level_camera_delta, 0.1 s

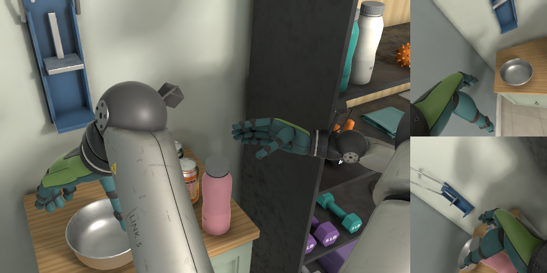R 98 497 731, -92 8 -40, -40 -3 92, 94, tips 15 -8 124, 21 101 125, 4 102 125, -12 102 122, -28 101 104. L -160 406 420, 0 100 0, 88 0 -48, 96, tips 15 12 123, 21 -106 124, 4 -106 125, -13 -107 122, -28 -104 102. Camera 740, 0 55 83, 100 0 0

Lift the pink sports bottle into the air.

R497544497495503505501t500500500i500501500m500500500r500501500l500500500 L500500500
